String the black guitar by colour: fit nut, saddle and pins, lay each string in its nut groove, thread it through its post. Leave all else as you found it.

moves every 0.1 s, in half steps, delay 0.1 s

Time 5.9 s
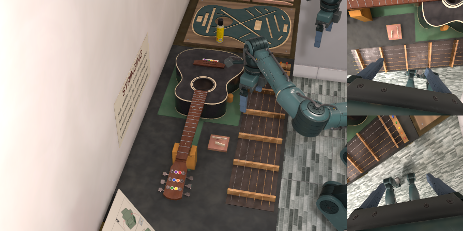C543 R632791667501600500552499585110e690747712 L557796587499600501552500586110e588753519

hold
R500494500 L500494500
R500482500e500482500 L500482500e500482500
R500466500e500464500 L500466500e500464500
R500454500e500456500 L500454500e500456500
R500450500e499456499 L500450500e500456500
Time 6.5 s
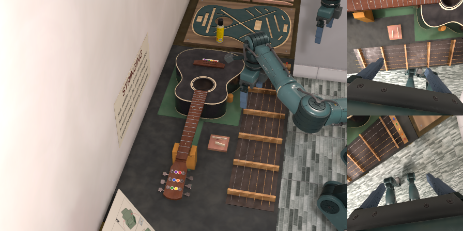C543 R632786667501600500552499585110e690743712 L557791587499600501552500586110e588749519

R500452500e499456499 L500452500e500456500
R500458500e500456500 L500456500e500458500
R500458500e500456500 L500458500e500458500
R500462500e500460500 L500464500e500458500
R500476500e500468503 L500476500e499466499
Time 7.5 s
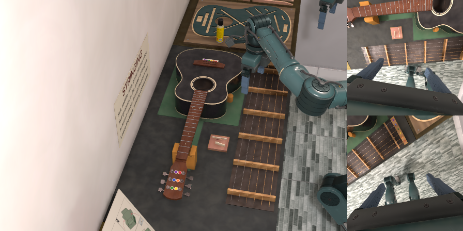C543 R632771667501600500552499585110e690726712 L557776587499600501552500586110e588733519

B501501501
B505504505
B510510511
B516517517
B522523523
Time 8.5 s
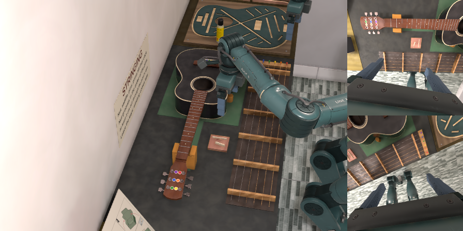C543 R599771651501600500541499591110e651726703 L535776563499600501540500591110e574733498

B535536538
B533534536
B531532533
B528528529
B524524525
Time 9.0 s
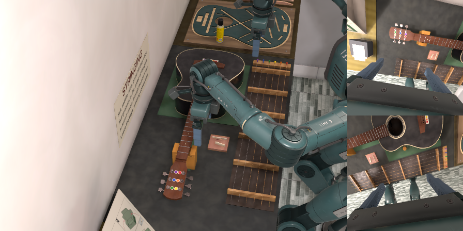C543 R563771626501600501527499596110e610726688 L512776529499600501526500596110e562733474

B518518520
B512513514
B506506507
hold
hold
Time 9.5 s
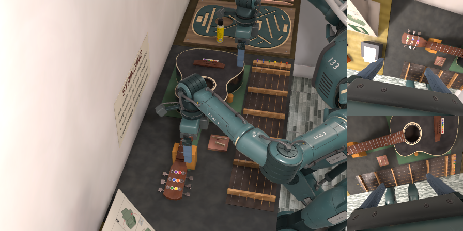C543 R551771616501600501522499598110e591726678 L506776516499600501521499598110e557733462

hold
hold
hold
hold
R495510491500512500460 L503508503500502500460
R488524481500528500460 L507520507500506500460
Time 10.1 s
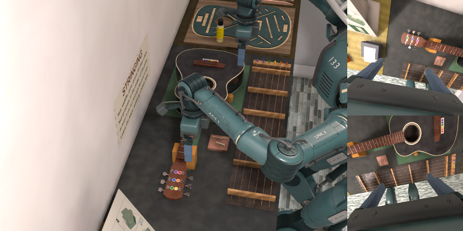C543 R551771617501600501522499598110e591726678 L506776517499600500521500598110e558733462

R478544466500550500460 L509534513500512500460
R468560453500568500460 L512544516500516500460
R462572443500576500460 L513552518500518500460
R460578439500576500460 L515552519500518500460
R459580437500576500460 L513552520499518499460
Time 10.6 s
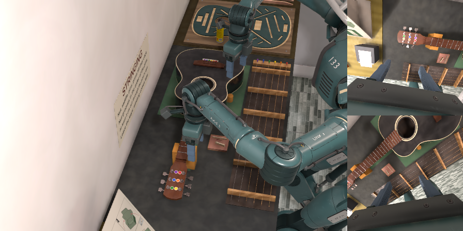C543 R545784606501600501566499575068e582730670 L509786520499600500532500595070e557737462

R459582440499578501466e458528441 L513552520499518499466
R463588447499578501500 L515552519501512499500
R468592453499578501500 L516548518501508499500e496512504
R475598463499578501500 L511536515500504500500
R481604474499578501500 L507524510
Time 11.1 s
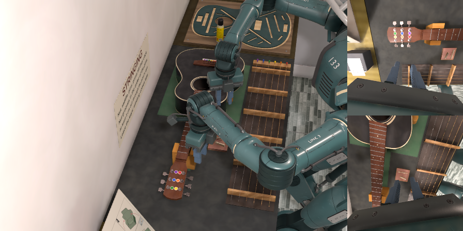C543 R535808591501600500599499513025e571739654 L512800526500600500545500590027e555742463

R487602482499578501500
R491590487500578500500 L501502501
R493566493500578500500
R496540496499576501500
R499518499499576501500
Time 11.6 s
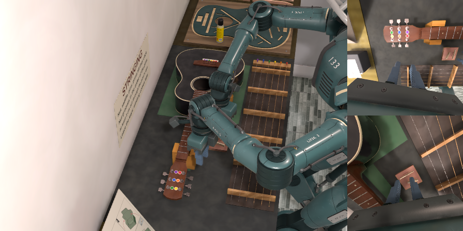C543 R532833586501600500582499443025e568753646 L513803527500600500545500589027e555742464

R500506500500578500500
R500500500500578500500
R500498500500578500500
R500498500500576500500
R500500500500574500500
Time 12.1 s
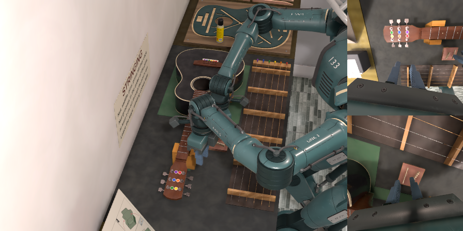C543 R531835586500600499523499403025e568755646 L513803527500600500545500589027e555742464

R500500500500558500500
R500500500500536500500
R500500500501518499500
hold
R500500500500500500500
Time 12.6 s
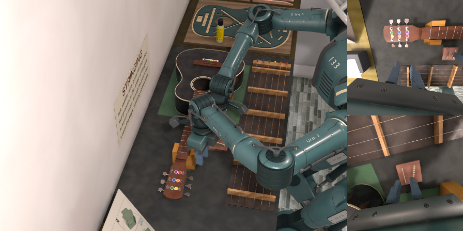C543 R531835586500600500478500403025e568756646 L513803527500600500545500589027e555742464

hold
hold
R510512499500500500491
R517524498
R514526498
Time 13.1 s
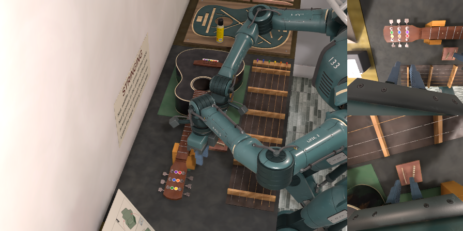C543 R532836586500600500477500403020e568756646 L513803527500600500545500589027e555742464

R504522499500500500495
R500516500
R500510500
hold
hold
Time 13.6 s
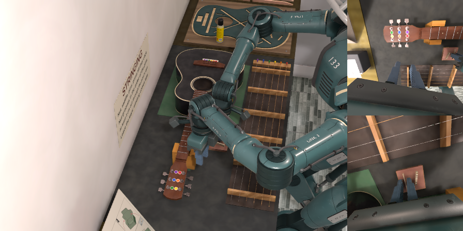C543 R534841586500600500477500403011e569759646 L513803527500600500545500589027e555742464

R500500500500500500489
hold
hold
hold
hold
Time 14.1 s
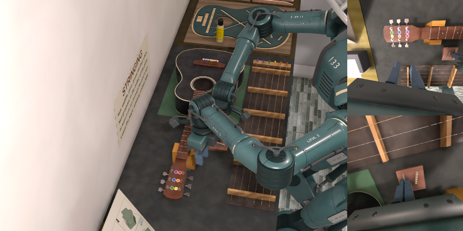C543 R534841585500600500478500403001e569759646 L513803527500600500545500589027e555742464

hold
R500486500 L504504510
R500470500 L509506524
R500452506 L516510547
R499436514e501456518 L522516566
R499418525 L529520582
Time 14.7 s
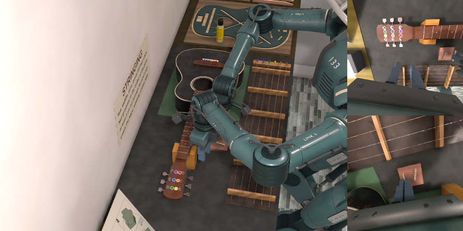C543 R534833586500600500477500403001e569756648 L516805535500600500545500589027e553743467

R497412541 L531522588e467504562
R495432569 L532522592e467504571
R493460593 L532524592e470510574
R491484603 L533530589e475516571
R491496609 L530536586e480520573
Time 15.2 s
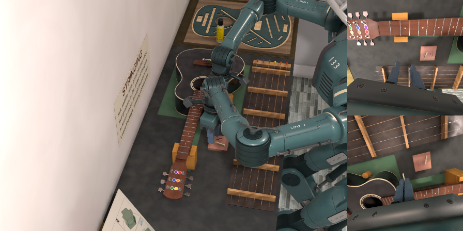C543 R532816604500600500477500403001e574744661 L525811559500600500545500589027e544745485

R492502610 L526552576e485528567
R491502609 L522568563e491536559
R491502609 L515576543
R491502609 L510574526
R491500609 L506554516501500501500
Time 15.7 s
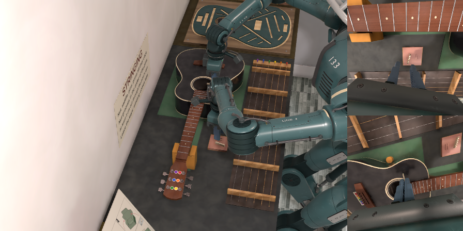C543 R530816634500600500477500403001e586744677 L531828576501600500545500589027e540754503

R491500609501500501500 L504534510
R491500609
R491502606 L500504500
R493504590
R494506570
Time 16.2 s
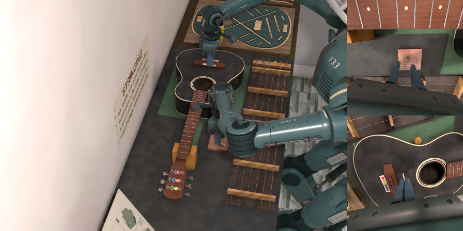C543 R528817663500600500478500403001e596745686 L531834578500600500545500589027e541759506

R495514542 L500500500
R498520515
R500516503
hold
hold
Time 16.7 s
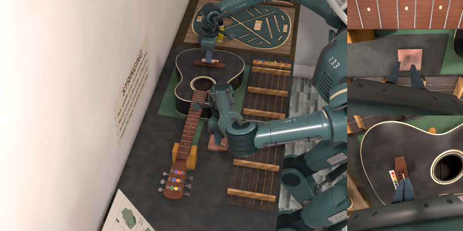C543 R527820671500600500478500403001e598747687 L531834578500600500545500589027e541759506

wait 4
R503502500 L506506500500500500492
R506506500499500501500 L511512498
R506508500 L510518499
L503520500500500500495
R500504500 L500516500
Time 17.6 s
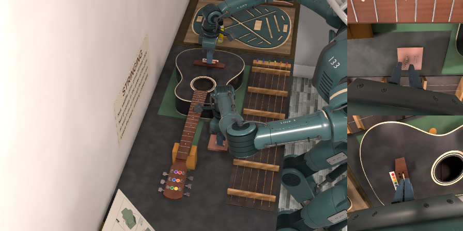C543 R528821671499600500478500403001e599747687 L533837578500600500545500589019e541760506

L500510500
R500502500
R500502500
R500504500
R500504500 L500500500500500500486
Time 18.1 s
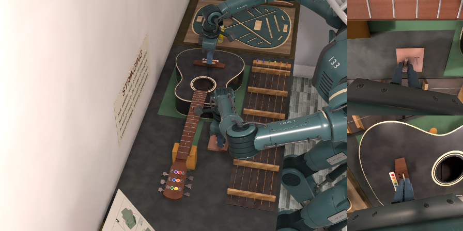C543 R528822671500600500478500403001e599748687 L533839578500600500545500589014e541761506

hold
hold
hold
hold
hold
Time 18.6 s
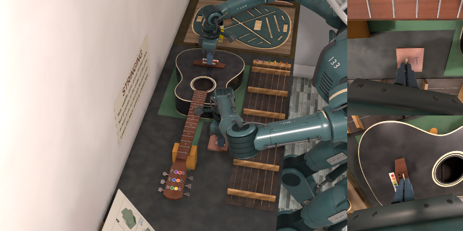C543 R528822671500600500478500403001e599748687 L533839578500600500545500589004e541761506

R500500500500500500510
R500500500500500500508
hold
hold
R499498501 L500494500
R497492500 L500482500
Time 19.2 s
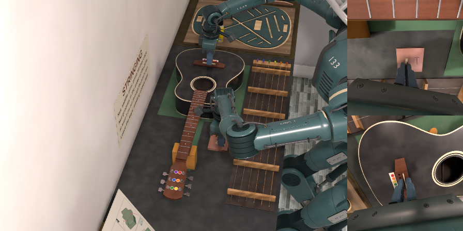C543 R528822671500600500478500403008e599748687 L533839578500600500545500589004e541761506

R497490500 L497462497e494472497
R498492504e499490499 L493444495e495466488
R501496507 L486430488e497464481
R501500510 L476418476e499458472
R504508510 L459426461500496500500e500458465
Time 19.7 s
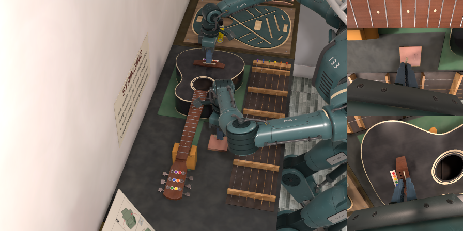C543 R527820671500600500478500403008e598746687 L532827577500600500545500589004e540754503

R503514506 L440452446500488500500
R500518500 L427478434499484499500
R499520499 L421492428499484499500
R500528500 L423502430500484500500
R500536500 L421506431499482501500
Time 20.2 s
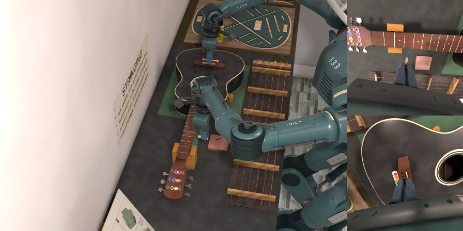C543 R528822673499600500478499403008e599748687 L515815561500600500536500593004e542748492

R500540500 L427506437499484501500e507498478
R500542500 L437508449500486500500e505498485
R503536500 L456514467500490500500
R504522499 L480522483
R504510499 L492520497
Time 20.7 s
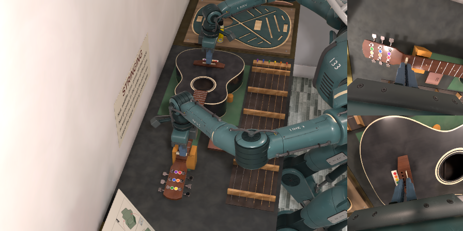C543 R527823673498600499478499403008e599748687 L498817546500600501523499597004e543749486

R504496499
R503490497
L500500500
hold
hold
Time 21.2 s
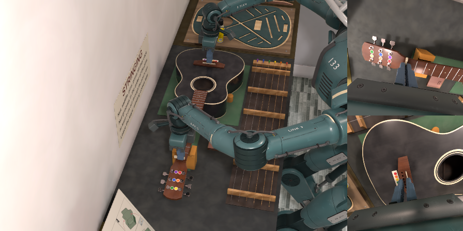C543 R528821673500600500478499403008e599748687 L497820545500600500522500597004e543750486

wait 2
L500498497
L500498494500498500500
hold
L499504499
L500506500
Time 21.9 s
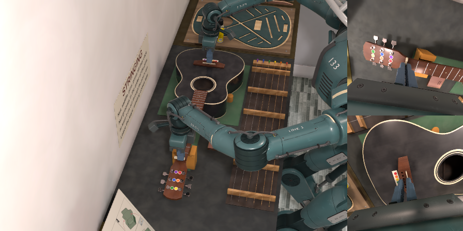C543 R528821673500600500478500403008e599747687 L497819544500600500521500598004e543750486

L500506500
L501504501
L501504504
hold
L500504500
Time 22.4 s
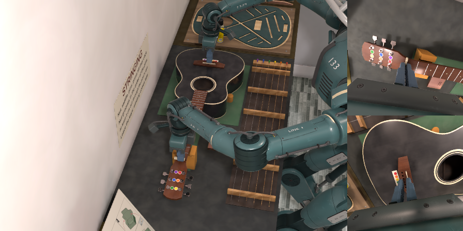C543 R528821673500600500478500403008e599747687 L497821545500600500522500598004e543751486

L500504500
L500504500
hold
hold
hold
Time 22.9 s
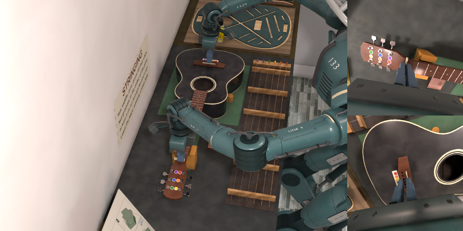C543 R528821673500600500478500403008e599747687 L497821545500600500521500598004e543751486

L500500500500500500510
L500500500500500500508
hold
hold
L499498501
L497492500
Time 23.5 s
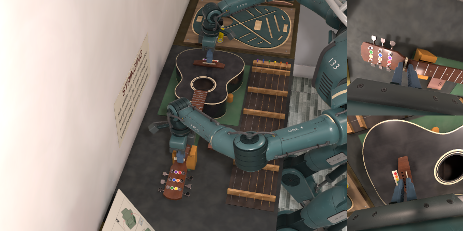C543 R528821673500600500478500403008e599747687 L497821545500600500522500598014e543751486

L497490503
L498494504
L501498507
L502500511
L502506511
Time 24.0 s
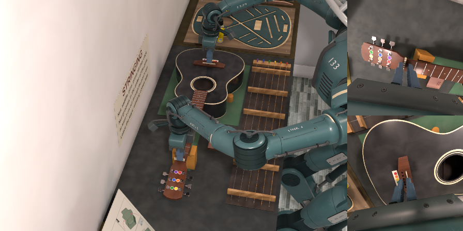C543 R528821673500600500478500403008e599747687 L497820546500600500522500598012e543751487

L503514506
L501520501
L500526500
L501534499
L501542499
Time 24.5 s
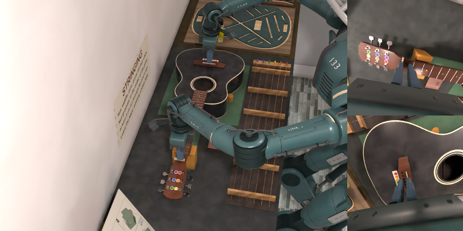C543 R528821673500600500478499403008e599747687 L497821547499600500521500598012e543751488

L501548499
L501550499500500497500
L501544499
L501532499
L501518499
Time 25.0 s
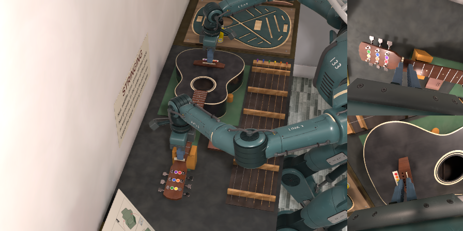C543 R529821673499600500478499403008e599747687 L497821547499600499521501598013e543752489

L500506500e502494496
L500498500
hold
hold
hold
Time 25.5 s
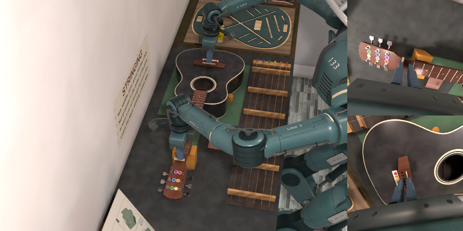C543 R528821673500600500478500403008e599747687 L497820547500600499521501598012e543751489

L501508501
L501520501
L501528499
L501538499
L501548499
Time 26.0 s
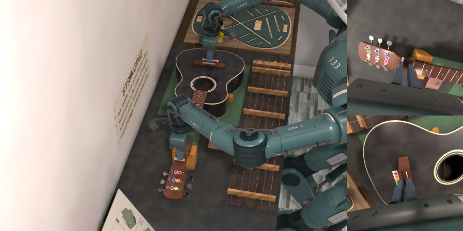C543 R528821673500600500478499403008e599747687 L497821547499600500521500598012e543751488

L501556499
L501560499
L501558499
L501546499
L501530499
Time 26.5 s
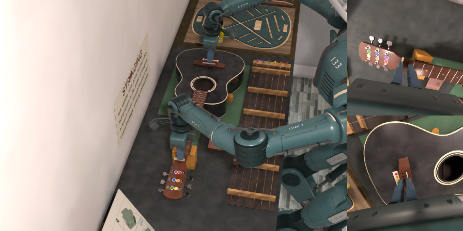C543 R529821673499600500478499403008e599747687 L497821547498600499521501598013e542751489

L501514499
L500500500
L500498500
hold
hold
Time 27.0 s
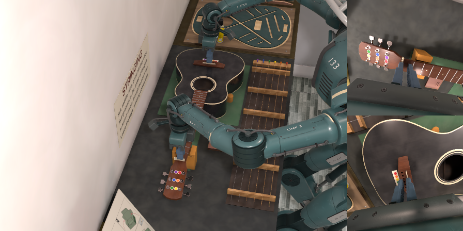C543 R528821673500600500478500403008e599747687 L497820547500600499521501598012e543751489

hold
L497498497
L496496493
L493498490
L493502490
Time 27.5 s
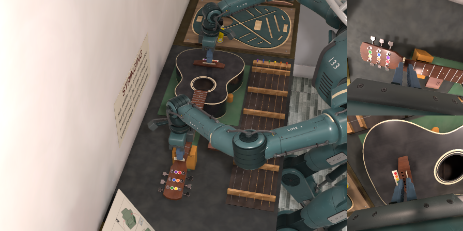C543 R528821673500600500478500403008e599747687 L497820546500600500521500598012e543751488

L496504493
L497506497
L500508500
hold
L500504500
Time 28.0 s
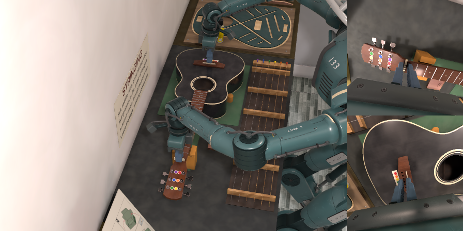C543 R528821673500600500478500403008e599747687 L496821545500600500521500598012e543752487

L500502500500500500488
hold
L500500500
hold
hold
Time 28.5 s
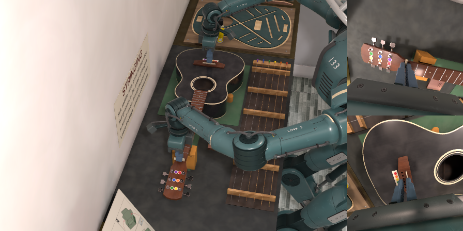C543 R528821673500600500478500403008e599747687 L496821545500600500521500598004e543752487

hold
hold
L503500500
L504500499
L504500499
L504500499
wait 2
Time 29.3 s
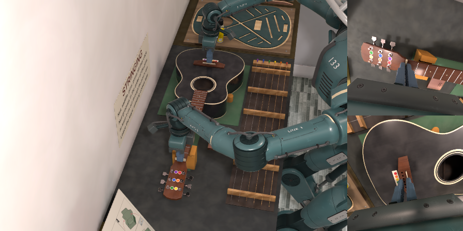C543 R528821673500600500478500403008e599747687 L497821545500600500521500598004e543752487

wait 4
L500500500500500500510
L500500500500500500508
hold
hold
L500498500
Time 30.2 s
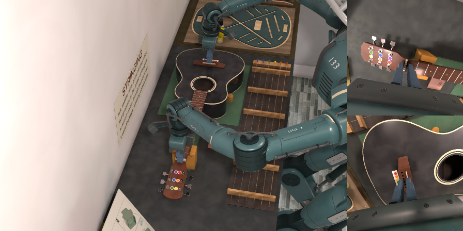C543 R528821673500600500478500403008e599747687 L497821545500600500521500598012e543752487

L500494500
L500492503
L501494504
L501496507
L502500511e495492513
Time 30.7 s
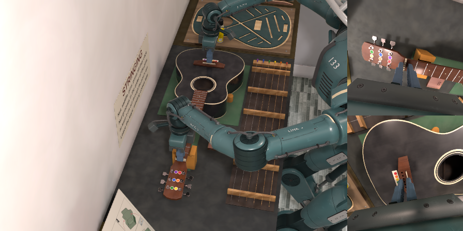C543 R528821673500600500478500403008e599747687 L497820545500600500521500598012e543751487

L502506511
L501514507
L501520501
L501526499
L501534499
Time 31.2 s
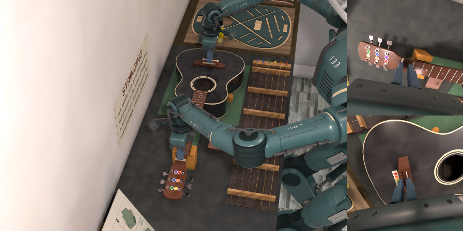C543 R528821673500600500478500403008e599747687 L497821547499600500521500598012e543751488

L501542499
L501548499
L502550496
L502544493
L502530493
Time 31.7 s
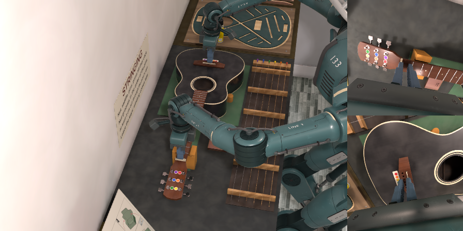C543 R529821673499600500478499403008e599747687 L497821548498600499521501598012e543751489

L502518496
L502504496
L502498496
hold
L500498497
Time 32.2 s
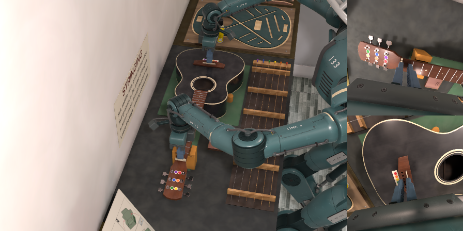C543 R528821673500600500478500403008e599747687 L497820548500600500521500598012e543751489

hold
hold
R500500500
R500496500 L500498500
R501488507500508500500 L504488499500506500500
R505478514500518500512 L510476496500516500504
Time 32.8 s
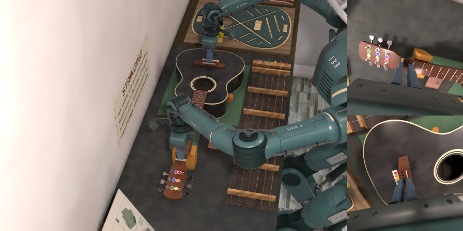C543 R528820673500600500477500403008e599746687 L498820547500600500522500598012e543751488

R522462524500534500500 L526464493500528500500
R541454530500546500500 L542460486500536497500
R571464527500552500500 L557470483500542497500e515478457
R594484520499554499500 L566486481500542497500
R607496516499554499500 L570496479500542497500
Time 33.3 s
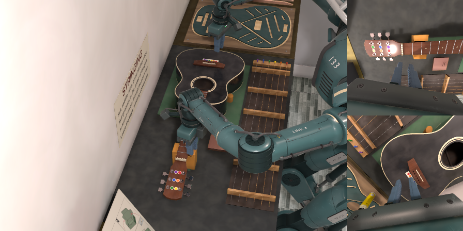C543 R540811679499600500442500418020e610743693 L508811544501600500551500586016e545746481

R608500512499554499500 L570498479500542497500
R609504509499552499500 L572500481500542497500
R607502511499552499500 L572502481500542497500
R607502514499554499500 L570504479500542497500
R607506514499554499500 L570506479500542497500e522498464
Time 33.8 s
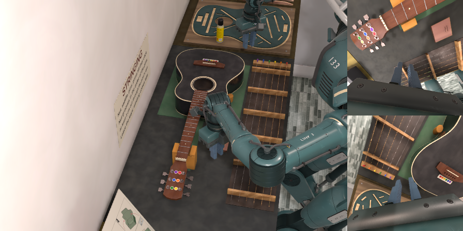C543 R569811683499600500410499457020e638745700 L528811538502600499580499559016e551746469

R604516514499552499500 L569512481501542499500e521496470
R601530513499552499500 L566518481503544497500
R589552514499554499500e586514473 L566526481502542496500
R577568514499552499500 L565532482500542497500
R563574513499538499500 L560536483500542497500
